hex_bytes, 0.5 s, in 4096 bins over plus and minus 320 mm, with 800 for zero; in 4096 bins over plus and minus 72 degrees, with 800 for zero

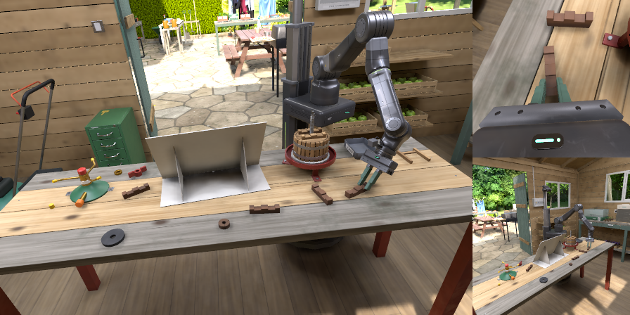R 428 639 860, -51 82 -27, -47 0 88, 21. Base. Camera 663, -3 50 87, 100 7 0

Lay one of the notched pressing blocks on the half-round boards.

96F7DE7698E78CF7B2FF3800800800
